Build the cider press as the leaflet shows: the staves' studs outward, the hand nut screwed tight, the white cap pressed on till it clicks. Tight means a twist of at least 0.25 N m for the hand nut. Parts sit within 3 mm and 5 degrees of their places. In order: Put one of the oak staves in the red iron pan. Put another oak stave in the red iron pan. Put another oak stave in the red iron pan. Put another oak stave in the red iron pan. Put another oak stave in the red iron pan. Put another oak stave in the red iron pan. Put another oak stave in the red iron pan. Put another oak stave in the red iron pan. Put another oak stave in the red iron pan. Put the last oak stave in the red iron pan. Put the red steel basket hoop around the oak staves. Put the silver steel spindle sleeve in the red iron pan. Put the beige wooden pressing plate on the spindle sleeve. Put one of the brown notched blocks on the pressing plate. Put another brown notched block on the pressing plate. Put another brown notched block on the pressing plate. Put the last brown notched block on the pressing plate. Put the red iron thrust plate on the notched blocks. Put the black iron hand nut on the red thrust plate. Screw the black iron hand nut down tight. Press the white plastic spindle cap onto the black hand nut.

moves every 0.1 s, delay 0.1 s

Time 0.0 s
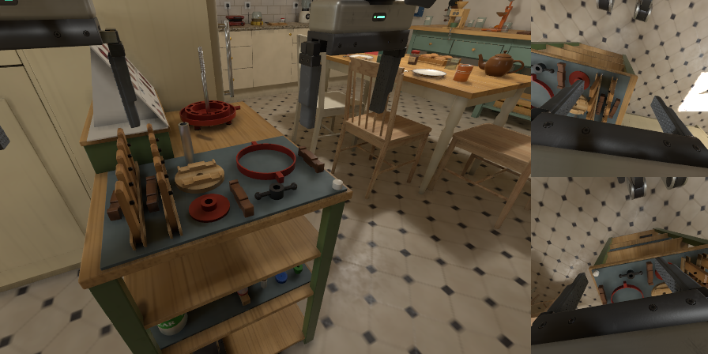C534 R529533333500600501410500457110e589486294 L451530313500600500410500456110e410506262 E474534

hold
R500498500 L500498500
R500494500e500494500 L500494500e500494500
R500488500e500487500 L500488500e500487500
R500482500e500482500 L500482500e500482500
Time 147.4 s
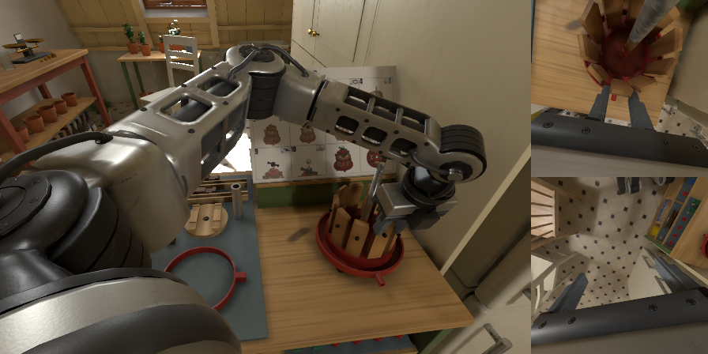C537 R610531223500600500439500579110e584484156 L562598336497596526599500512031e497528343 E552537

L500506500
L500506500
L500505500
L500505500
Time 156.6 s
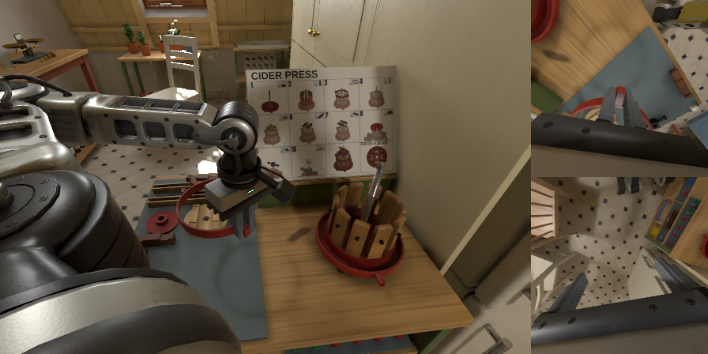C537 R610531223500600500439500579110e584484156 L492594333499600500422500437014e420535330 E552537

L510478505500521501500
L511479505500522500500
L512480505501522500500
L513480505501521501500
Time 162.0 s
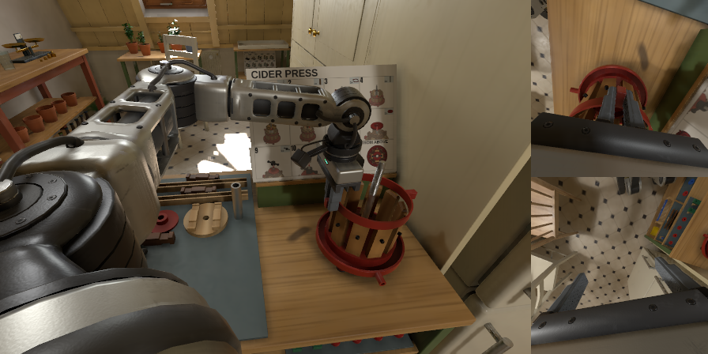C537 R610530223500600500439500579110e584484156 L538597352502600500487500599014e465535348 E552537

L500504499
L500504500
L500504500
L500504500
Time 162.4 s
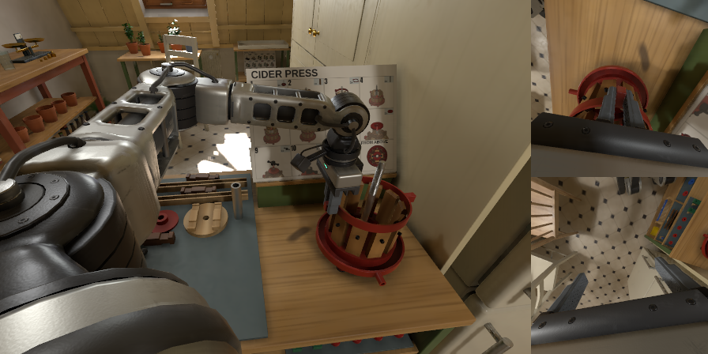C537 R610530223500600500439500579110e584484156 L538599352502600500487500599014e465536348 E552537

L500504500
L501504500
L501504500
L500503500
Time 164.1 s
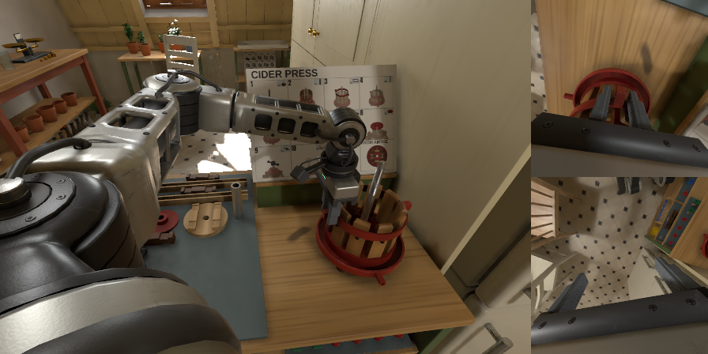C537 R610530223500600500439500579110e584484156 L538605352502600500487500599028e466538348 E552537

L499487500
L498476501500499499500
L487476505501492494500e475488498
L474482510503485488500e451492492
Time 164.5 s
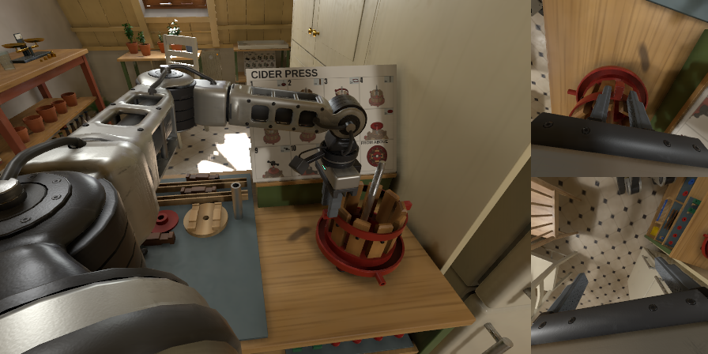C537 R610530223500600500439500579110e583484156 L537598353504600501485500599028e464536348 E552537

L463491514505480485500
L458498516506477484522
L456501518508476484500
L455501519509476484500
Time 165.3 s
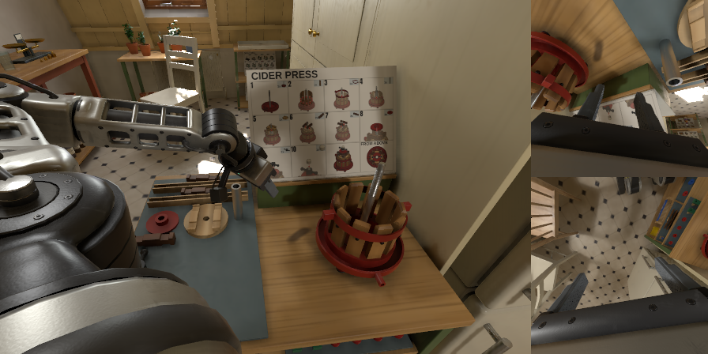C537 R610531223500600500439500579110e584484156 L500596368536584541425499566050e416533326 E552537

L461501517513481491500
L467504516511484494500
L478509513508489496500
L488512511505494498500
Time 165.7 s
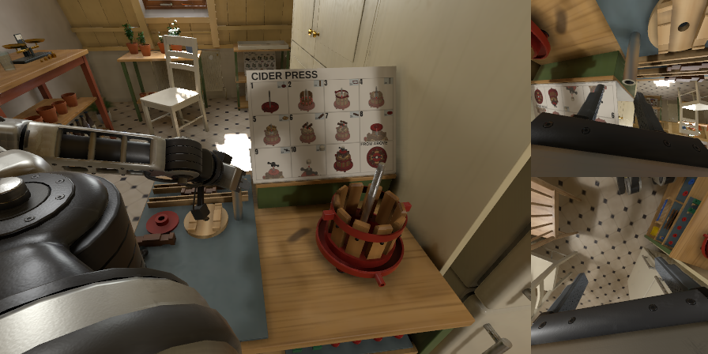C537 R610531223500600500439500579110e584484156 L484598375531570564410500544050e405534313 E552537

L495508506
hold
hold
L502508504500499501500
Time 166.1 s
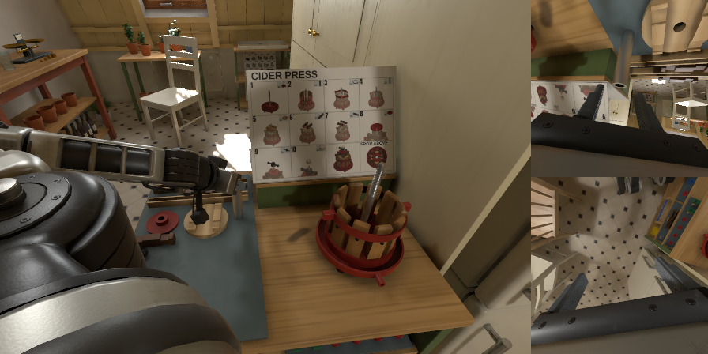C537 R610531223500600500439500579110e584484156 L482600378530568567409500541050e405535312 E552537

L504515509
L504517510500499500500
L503517508
L503513506
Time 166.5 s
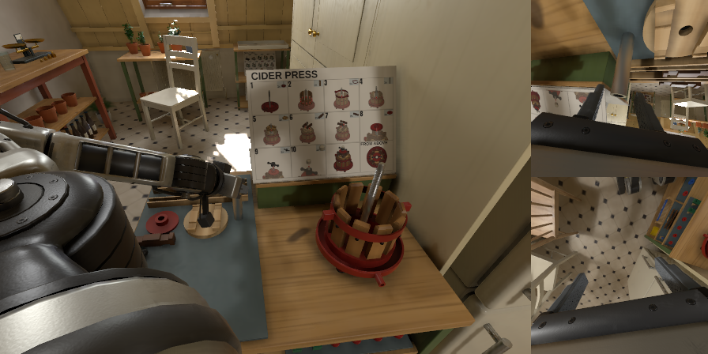C537 R610531223500600500439500579110e584484156 L483607381528568567408500539050e408536317 E552537

L502509504
L501505502
hold
L500500500
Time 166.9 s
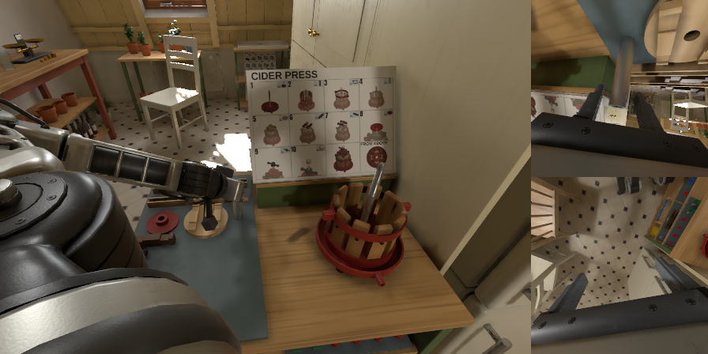C537 R610531223500600500439500579110e584484156 L484610382528568567408500539050e411537320 E552537

L500500500500500500460
L500500500500500500460
L500500500500500500460
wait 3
L500500500500500500468
hold
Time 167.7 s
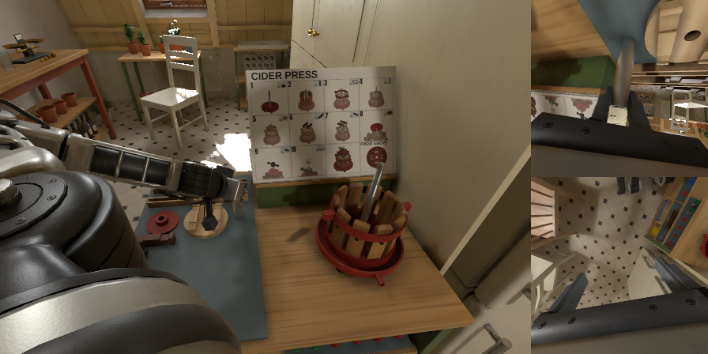C537 R610531223500600500439500579110e584484156 L484610382529568567408500539025e411537321 E552537

L499498500
L500486500e494500493
L502472500e492501489
L505462498
L511458496
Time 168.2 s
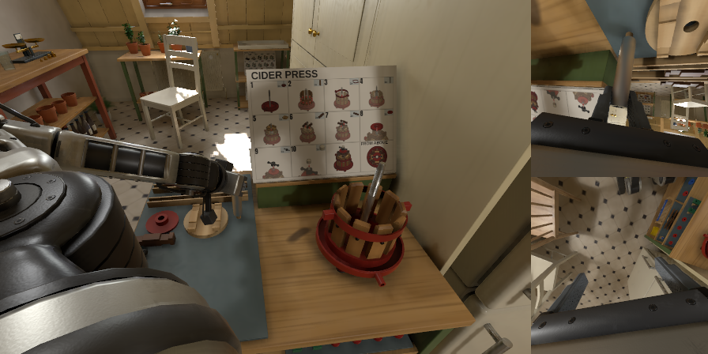C537 R610531223500600500439500579110e584484156 L484604382528568567408500539025e409537318 E552537

L524461492
L535465489
L541467488
L543469487
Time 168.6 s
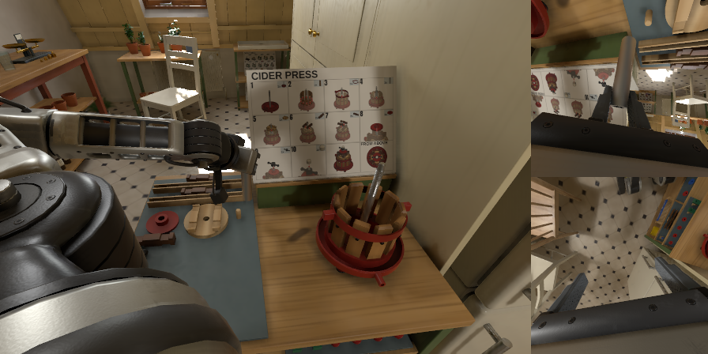C537 R610531223501600500439500579110e584484156 L494587379528569567408500539025e411536321 E552537

L543470487
L543470487
L543470487
L542470487
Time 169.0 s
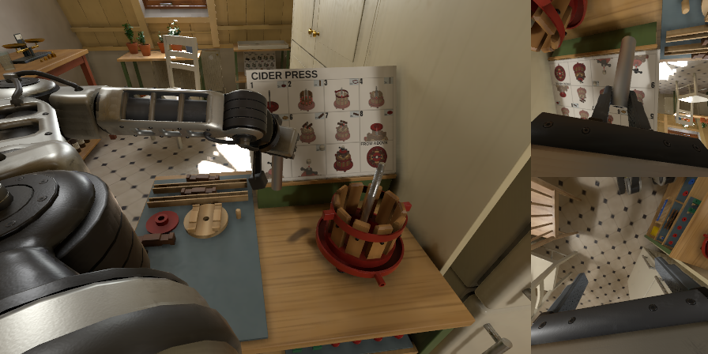C537 R610531223501600500439500579110e584484156 L513574373528568567408499539025e425535334 E552537

L542470487
L542470487e546484519
L543470486e548481515
L542469486e549480510
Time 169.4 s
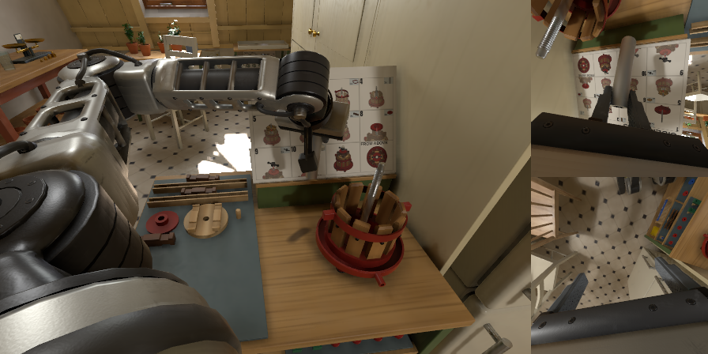C537 R610531223501600500439500579110e584484156 L532561367528569567408499539025e446530345 E552537

L541471487
L539472488500501499500
L536475488
L531481490
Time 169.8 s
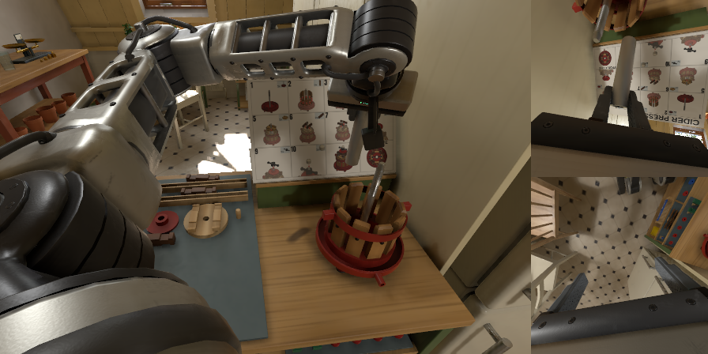C537 R610531223501600500439500579110e584484156 L550548361529569567408500539025e467521347 E552537

L524492492
L516502495
L508504497
hold
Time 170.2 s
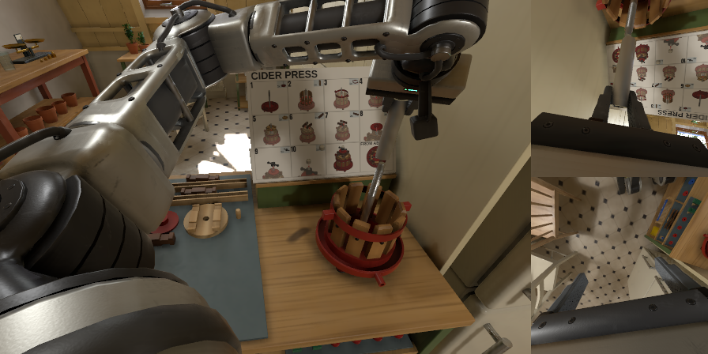C537 R610531223500600500439500579110e584484156 L561544357529568567408500540025e478518346 E552537

hold
hold
L500501500
L500502501
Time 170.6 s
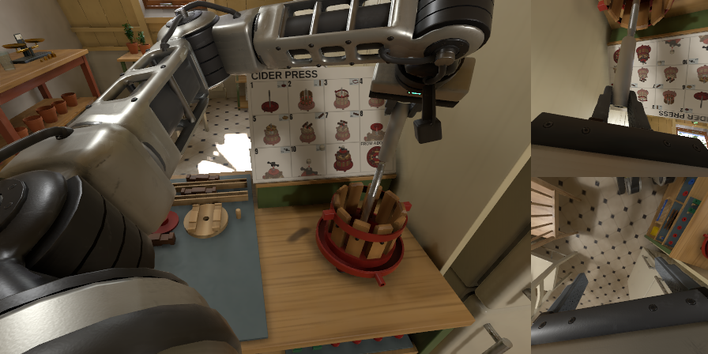C537 R610531223500600500439500579110e584484156 L562544357529568567408500540025e479518346 E552537

L500503501501500501500
L500503501
L500504500501501500500
L500504500
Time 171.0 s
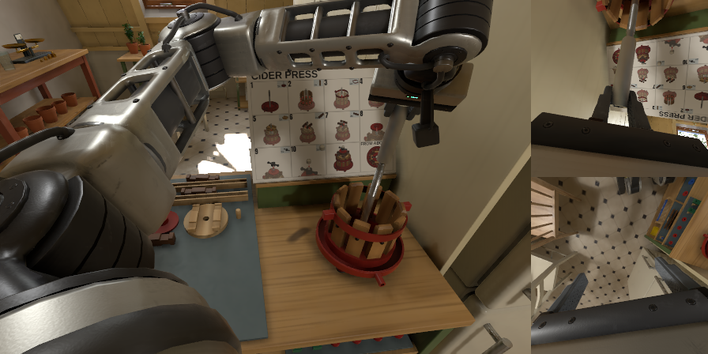C537 R610531223500600500439500579110e584484156 L562546357529568567408499540025e479519346 E552537

L500504500
L500504500
L500504500
L499504499
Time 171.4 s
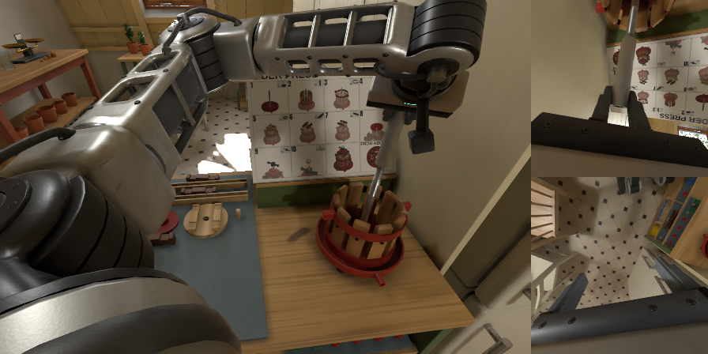C537 R610531223500600500439500579110e584484156 L562548358529568568409499541025e479520346 E552537

L499504499
L500504500
L500504500
L500505500
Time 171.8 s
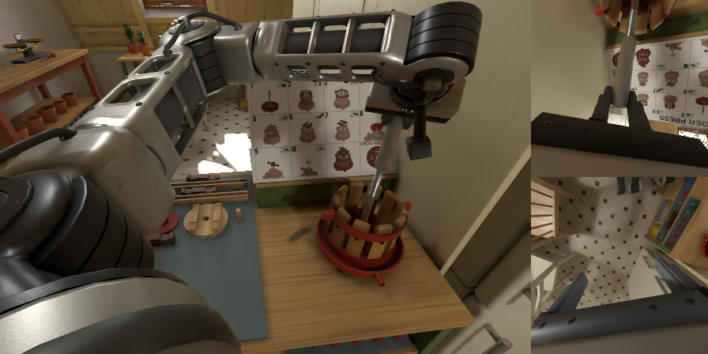C537 R610531223500600500439500579110e584484156 L562550358529568568409499541025e479521347 E552537

L500505500
L500504500
L500502499
L500501499
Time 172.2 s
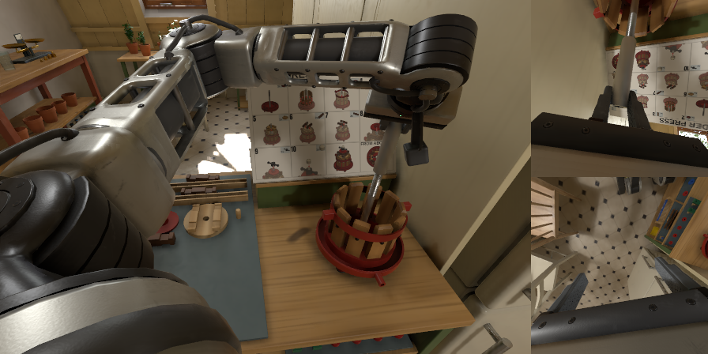C537 R610531223500600500439500579110e584484156 L562552358529568568409499541025e479522347 E552537

hold
hold
hold
L500511500
L500524500
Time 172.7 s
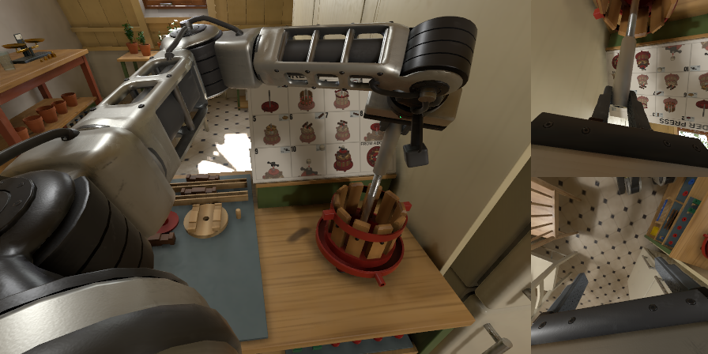C537 R610531223500600500439500579110e584484156 L562553357529568568409499541025e479522347 E552537

L499533500
L499537500
L500542500
L500545500
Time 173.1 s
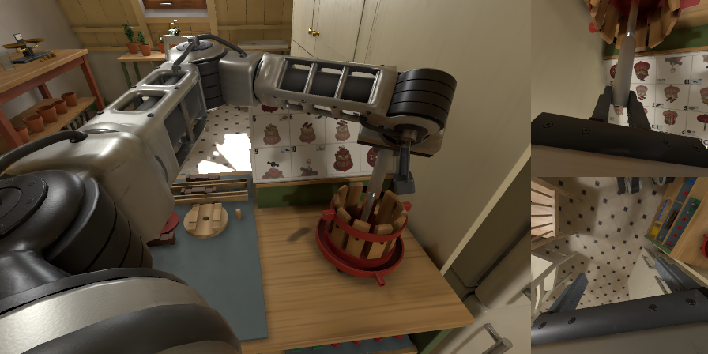C537 R610531223500600500439500579110e584484156 L561566358529568568409499541025e479528348 E552537

L500546499
L500544499
L500539499
L500535500
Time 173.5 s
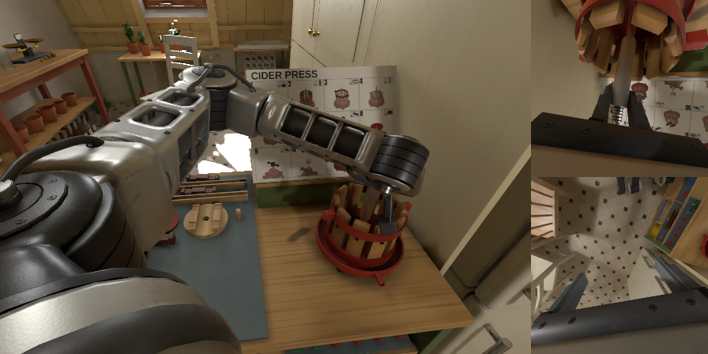C537 R610531223500600500439500579110e584484156 L562587357529567568409499540025e480536348 E552537

L499530500e506510498
L500524499
L500518499
L499513499
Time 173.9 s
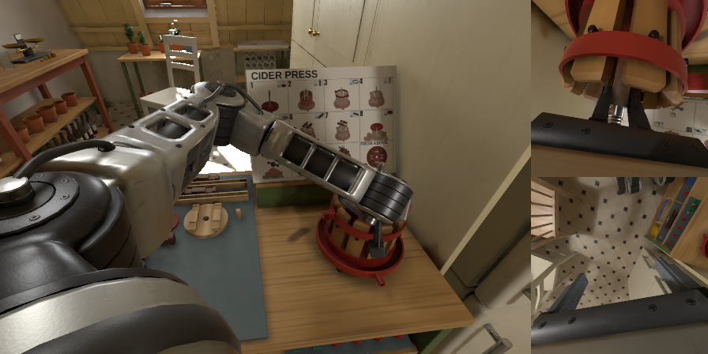C537 R610531223500600500439500579110e584484156 L562601358529567568409499541025e482542347 E552537

L499507500
hold
L500500499
hold
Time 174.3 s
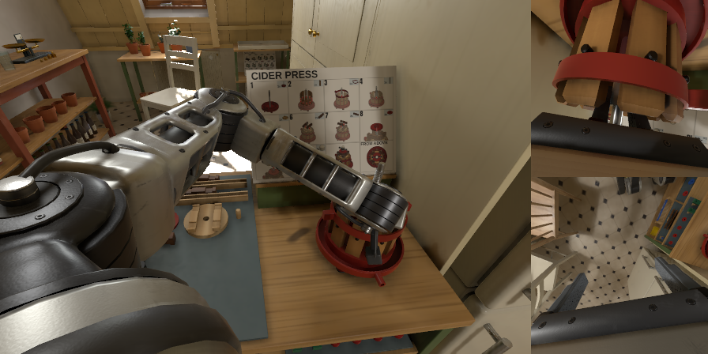C537 R610531223500600500439500579110e584484156 L562604358529567568409499541025e483543347 E552537

L500501499500500500514
L500501500500500500511
hold
L500500500
L500497499
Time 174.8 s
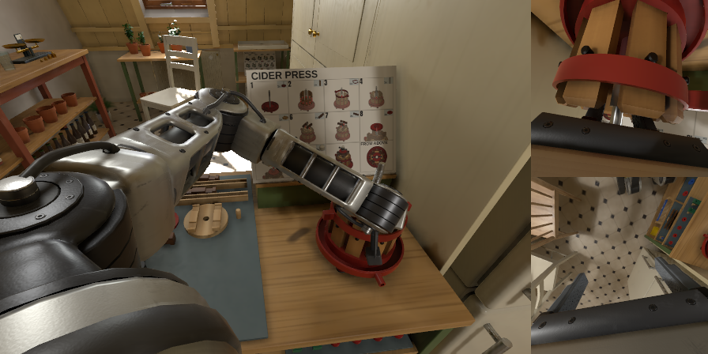C537 R610531223500600500439500579110e584484156 L562605358529567568409499541036e483544347 E552537

L499486498
L497474495499499500500
L491469488498497501500
L484471481496493502500
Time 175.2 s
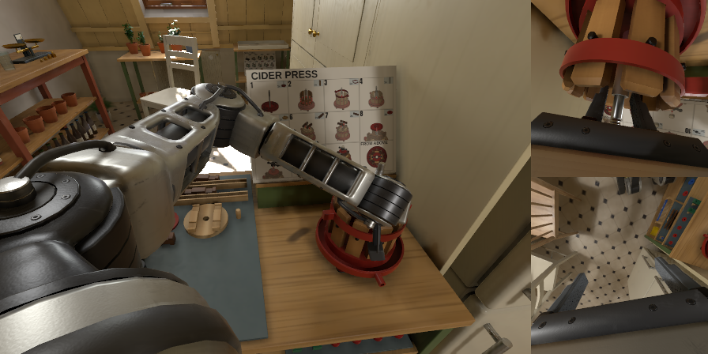C537 R610531223500600500439500579110e584484156 L561599356529568567408499540036e482541347 E552537

L477479480490483503500
L472488481484474504540
L468494483482470503540
L465498485482469501540
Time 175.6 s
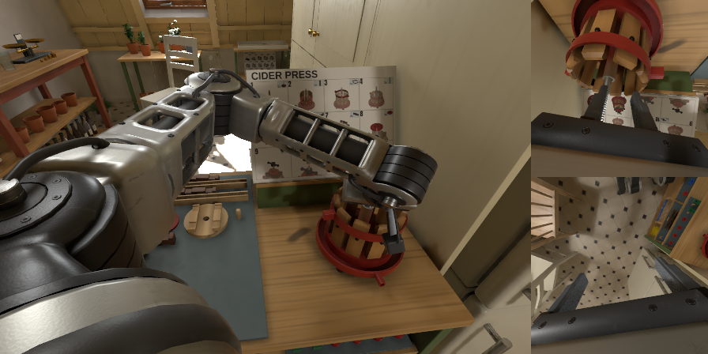C537 R610531223500600500439500579110e584484156 L551589348511578561402500518053e482537347 E552537

L463501488483468499528e485499502
L463503491484468498500e477493503
L463505495486468496500e470496502
L464506497488467494500e463500501
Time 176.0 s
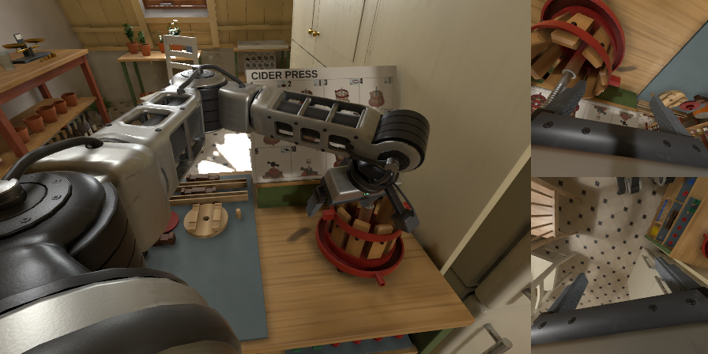C537 R610531223500600500439500579110e584484156 L536589342488592538404499471104e475536348 E552537

L465507499489467493500
L466507502491467493500
L466508504492467493500
L466508506494467492500
